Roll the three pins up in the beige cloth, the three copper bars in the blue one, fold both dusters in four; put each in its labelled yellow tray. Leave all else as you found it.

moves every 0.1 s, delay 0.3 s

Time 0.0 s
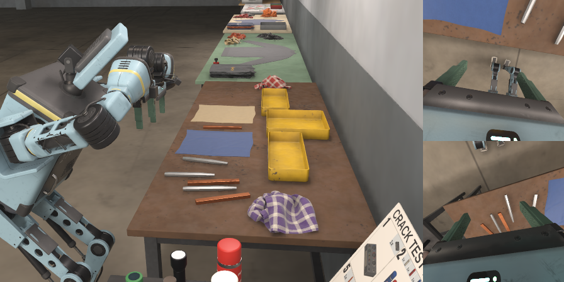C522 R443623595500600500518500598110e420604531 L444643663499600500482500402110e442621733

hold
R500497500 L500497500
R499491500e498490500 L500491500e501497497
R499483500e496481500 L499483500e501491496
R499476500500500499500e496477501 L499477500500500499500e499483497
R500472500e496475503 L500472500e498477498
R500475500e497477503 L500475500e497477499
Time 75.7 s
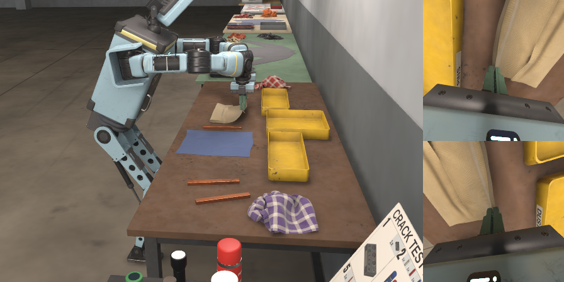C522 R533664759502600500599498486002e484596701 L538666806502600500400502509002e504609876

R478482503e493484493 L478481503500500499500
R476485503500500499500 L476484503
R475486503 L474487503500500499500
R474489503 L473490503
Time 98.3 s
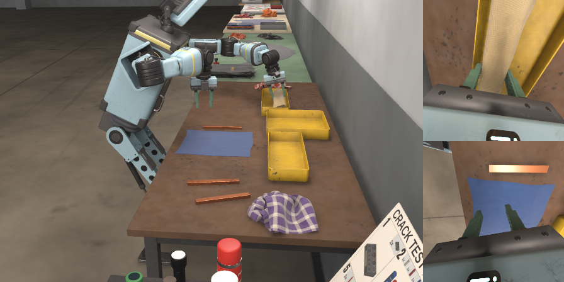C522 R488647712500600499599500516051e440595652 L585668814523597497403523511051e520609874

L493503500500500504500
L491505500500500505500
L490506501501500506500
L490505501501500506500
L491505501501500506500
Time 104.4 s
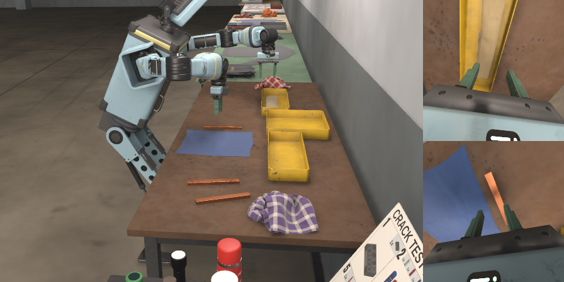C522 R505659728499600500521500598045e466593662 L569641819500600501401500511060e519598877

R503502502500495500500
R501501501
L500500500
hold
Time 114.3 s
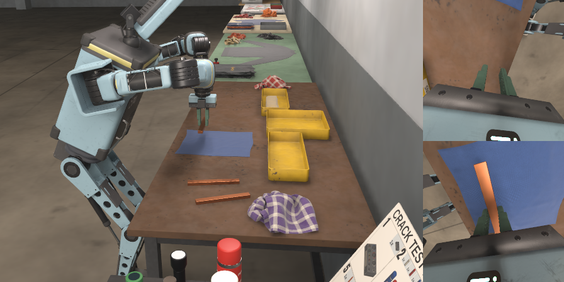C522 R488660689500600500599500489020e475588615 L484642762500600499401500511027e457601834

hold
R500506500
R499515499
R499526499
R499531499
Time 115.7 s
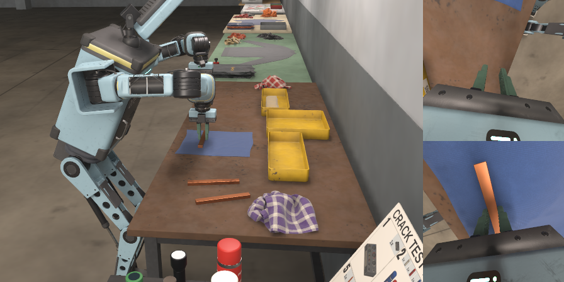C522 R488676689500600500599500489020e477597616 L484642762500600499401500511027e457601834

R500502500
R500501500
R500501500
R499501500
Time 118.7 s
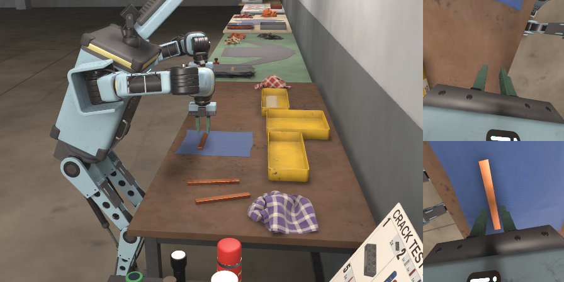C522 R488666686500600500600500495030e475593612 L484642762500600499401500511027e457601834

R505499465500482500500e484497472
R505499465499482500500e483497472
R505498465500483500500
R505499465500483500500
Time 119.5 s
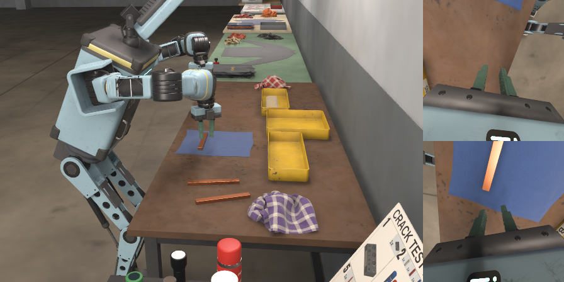C522 R492662657500600501589500545033e462592588 L484642762500600499401500511027e457601834

R506499465500482500500e481500483
R505498465500482500500
R505498465500482500500
R505500465500483500500
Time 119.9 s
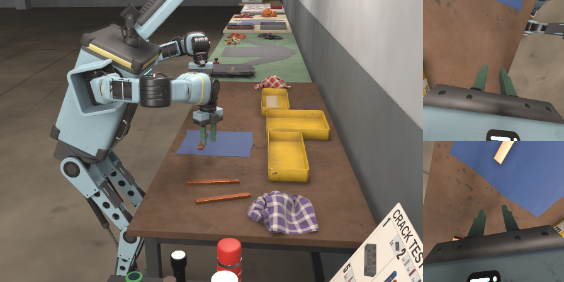C522 R494662644500600500576500565036e453593578 L484642762500600499401500511027e457601834

R506499465500482500500
R505499465499482500503
R505498465499482500500
R505498465500483500500
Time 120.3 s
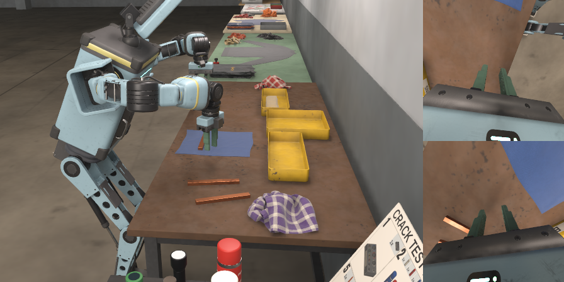C522 R497661627500600501554500584036e445595571 L484642762500600499401500511027e457600834

R505499465500482500500e486500492
R505499465500482500500
R505498466500483499500
R505498467500483499500
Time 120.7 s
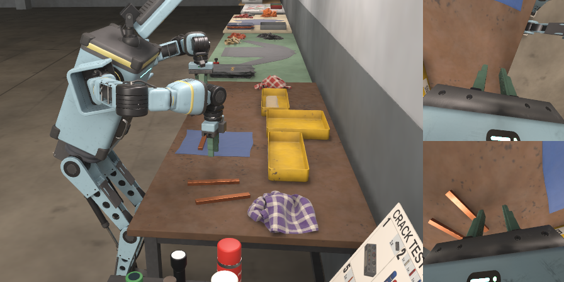C522 R499660612500600500530500595039e438596566 L484642762500600499401500511027e457600834

R504499472499486500500
R503500480499490500500
R502500490500494500500
hold
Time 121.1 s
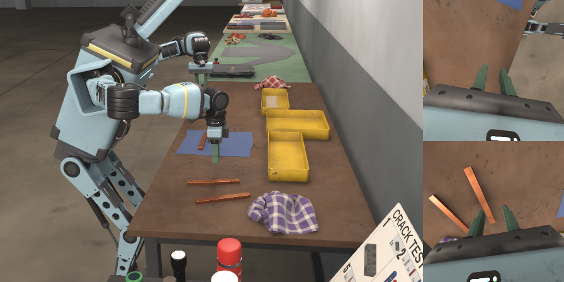C522 R501660597500600501504499600039e432597563 L484642762500600499401500511027e457601834

hold
R500500500
R500501500
R498509500
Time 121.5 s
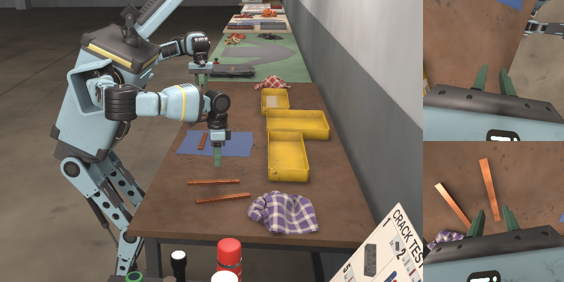C522 R502659591500600500494500600039e431598563 L484642762500600499401500511027e457601834

R496519499499501500500
R494531498
R492537499500501500500e499508499
R493533499
R496523499500501500500
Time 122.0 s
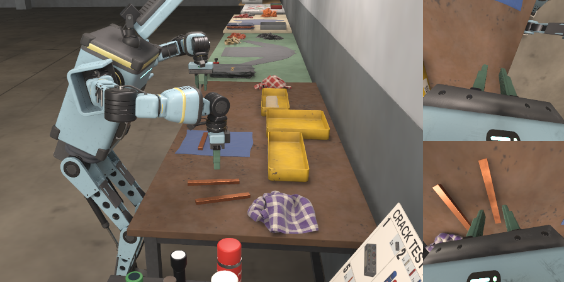C522 R501664591500600500495500600039e431599563 L484642762500600499401500511027e457601834

R497513500
R499504500
R500500500
hold
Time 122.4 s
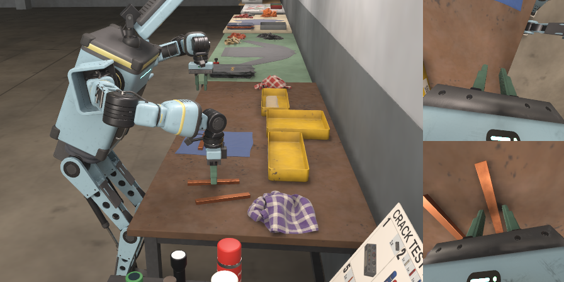C522 R499677591500600499496501600039e430602562 L484642762500600499401500511027e457601834

R500500500500500500461
hold
hold
hold
hold
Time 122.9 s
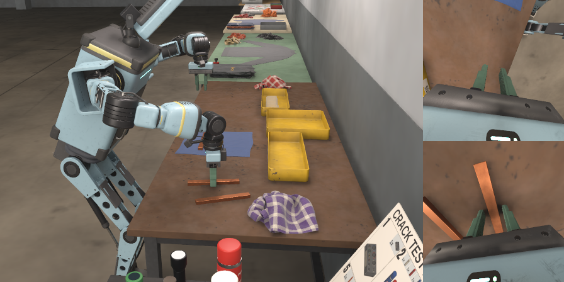C522 R498678591500600499496501600038e430603562 L484642762500600499401500511027e457601834

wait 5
R500489501500501500500
R501478503500502500500
R501467509500504499500
R500464517501507499500
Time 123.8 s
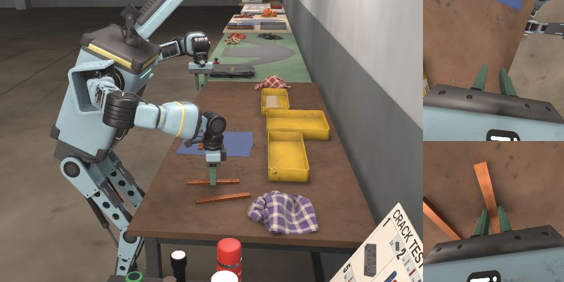C522 R498678591500600499496501600020e430603562 L484642762500600499401500511027e457601834

R501473523501512500500
R501487527500516500500
R500496531500518500500
R500498534500518500500e517494509
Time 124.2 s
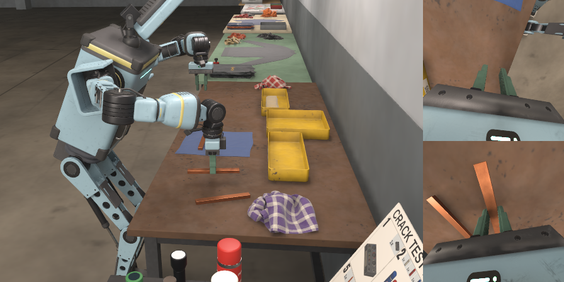C522 R498666594501600500503500600020e429600562 L484642762500600499401500511027e457601834

R500499535500518500500e518493510
R500498535500518500500e519496511
R499499535500518500500e518496511
R499499535500518500500
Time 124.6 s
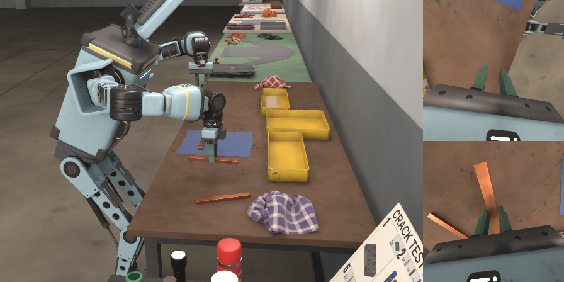C522 R498663607500600500528500596020e435598565 L484642762500600499401500511027e457601834

R500498535500518500500
R500499535501518500500
R500499535501518500500
R499499535500518500500e521496518
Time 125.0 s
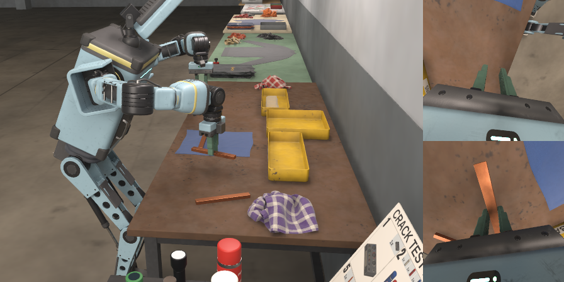C522 R498663622500600499553500585020e444596570 L484642762500600499401501511027e457600834

R500499535500518500500e521493520
R500499535500518500500
R500498535500518500500
R499499535500518500500
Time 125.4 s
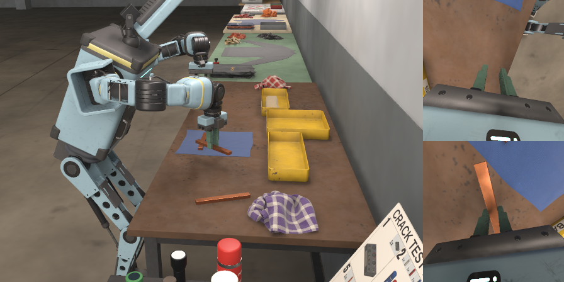C522 R498663638500600500574500567020e453595577 L484642762500600499401500511027e457601834

R500499535500518500500
R500499535500518500500
R500499535500518500500
R500499535500518499500e516496527
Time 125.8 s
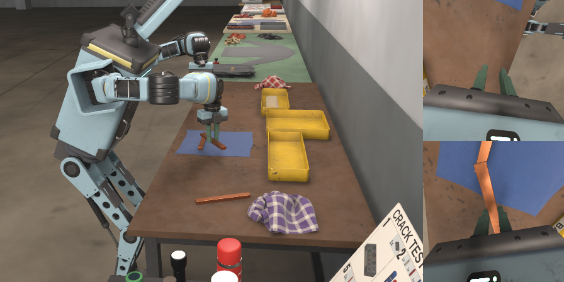C522 R498663653500600500589500545020e461593587 L484642762500600499401500511027e457601834

R500499533500517499500e514496526
R500500532500517500500e513499526
R500505533500516500500e513502528
R501511533500515500500e512504528
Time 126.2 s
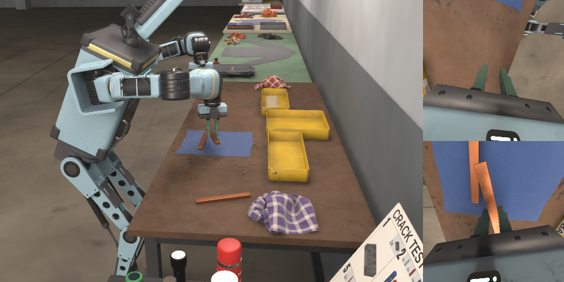C522 R498664668500600499598500519020e469593599 L484642762500600499401500511027e457601834

R502515527500511500500
R502515519501507500500
R500510509
hold
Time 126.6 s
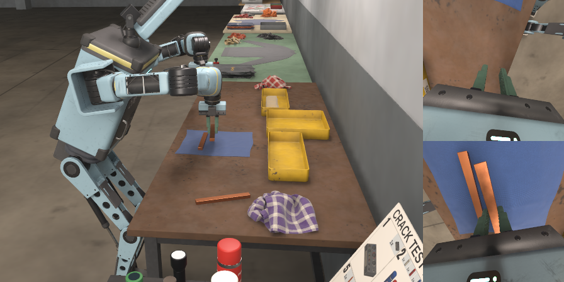C522 R498666682500600499600500494020e475594611 L484642762500600499401500511027e457601834

R500499500
hold
R500501500
R500509500
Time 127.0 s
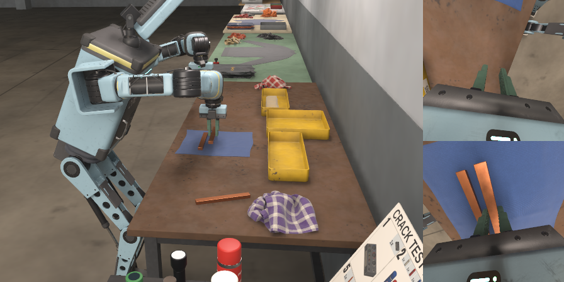C522 R498671687500600500599500488020e477597616 L484642762500600499401500511027e457601834

R500516500499500499500
R500512500
hold
hold
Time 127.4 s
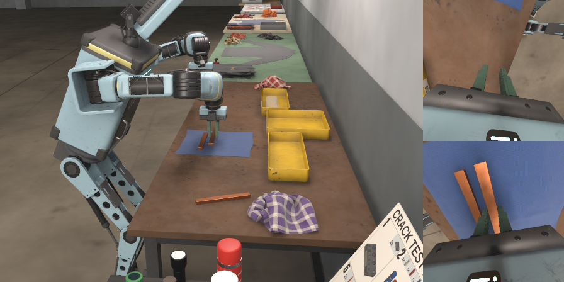C522 R499674687500600500599500488020e477598616 L484642762500600499401500511027e457601834

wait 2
R500500500
R500501500
R500502500
R500502500
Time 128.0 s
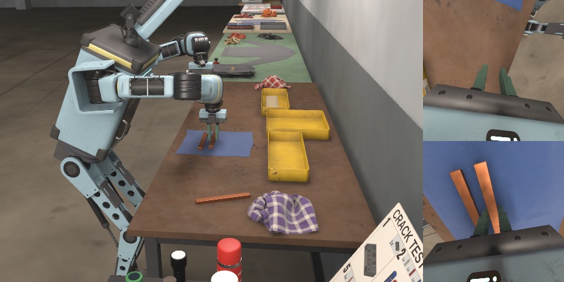C522 R499676687501600499599499488020e477599617 L484642762500600499401500511027e457601834

R499502500
R499502500
R500501500
R500501500
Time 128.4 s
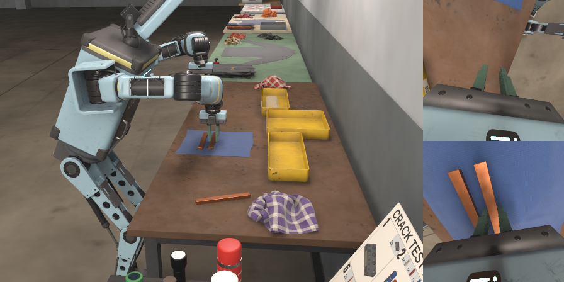C522 R499677687501600499599499488020e477600617 L484642762500600499401500511027e457601834

R500502500
R500503500
R500499500
hold
